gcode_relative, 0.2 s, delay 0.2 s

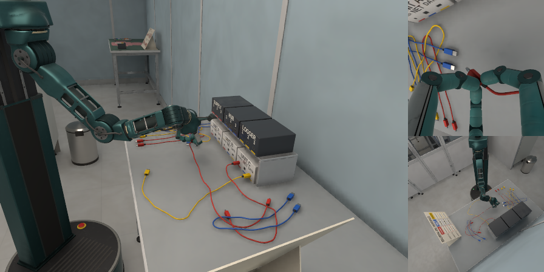R 570 262 81, 0 48 -87, -6 -87 -48, 6, tips 0 -3 133, 14 8 138, -12 7 138. Base. Camera 975 -712 596, -31 85 -42, 93 36 3

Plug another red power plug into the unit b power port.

G91 G1 X11.2 Y16.2 Z-8.0 A0.5 B-0.6 C-11.6 S0.0
M100 (thumb) 0.0 -6.4 4.8
M100 (index) 7.5 4.5 6.9
M100 (middle) -7.6 4.5 7.3
